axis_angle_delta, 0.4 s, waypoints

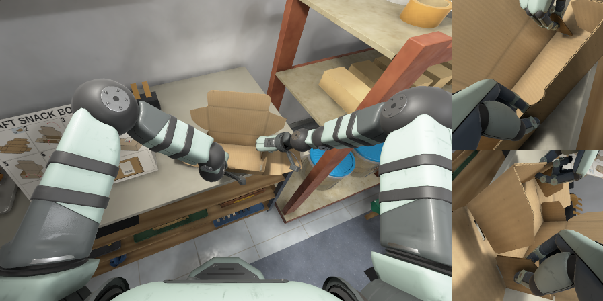R 567 -144 39, 45 -5 -89, 12 99 1, 0, tips 9 32 103, 15 41 103, 5 39 52, -9 36 47. L 476 9 43, 1 0 -100, -99 15 -1, 0, tips 11 -38 103, 14 -48 103, 6 -38 52, -9 -36 47. Base. Head 0 55. Camera 126 0 669, 57 0 -82, 0 -100 0

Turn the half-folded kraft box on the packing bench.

right position: -0.8 -1.4 -0.4; rotation: 0.00 0.09 1.00 7.2; gripper: 0.0; thumb: 1.0 3.1 -1.7; index: 0.6 -2.5 -1.8; middle: 0.0 0.0 0.2; ring: 0.0 0.0 0.0
left position: -2.7 -2.8 -0.3; rotation: 0.01 0.06 1.00 6.6; thumb: 0.4 -1.5 -0.7; index: 0.2 1.1 -0.4; middle: 0.0 0.0 0.0; ring: 0.0 0.1 0.0
base: 0.0 0.0 0.0
